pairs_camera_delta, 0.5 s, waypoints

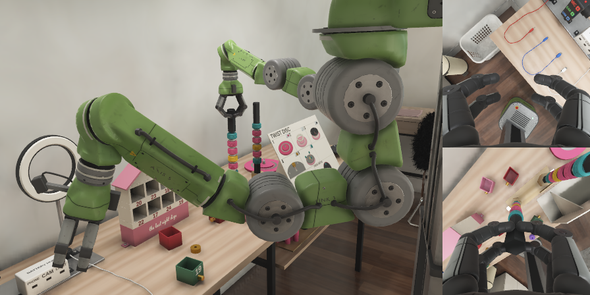R 41 -119 1523, 4 96 28, 97 -11 23, 1, tips 19 -9 130, 18 8 131, -18 8 131, -18 -9 131. L -256 191 669, -30 93 22, -18 -28 94, 52, tips 18 34 133, 18 -33 133, -18 -34 133, -18 34 133. Base. Camera 674, -4 -96 -29

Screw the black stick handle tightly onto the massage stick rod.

R: position x=+0 y=-1 z=+0 rotation rx=+2.3 ry=+55.3 rz=+16.7 grip=-1 thumb thumb_x=+0 thumb_y=+9 thumb_z=-6 index index_x=+0 index_y=-16 index_z=-10 middle middle_x=+0 middle_y=-15 middle_z=-10 ring ring_x=+0 ring_y=+16 ring_z=-11 | L: position x=+0 y=+0 z=+0 grip=+1 thumb thumb_x=+0 thumb_y=+0 thumb_z=+0 index index_x=+0 index_y=+0 index_z=+0 middle middle_x=+0 middle_y=+0 middle_z=+0 ring ring_x=+0 ring_y=+1 ring_z=+0 | base forward=+0 left=+0 turn_left=+0.0
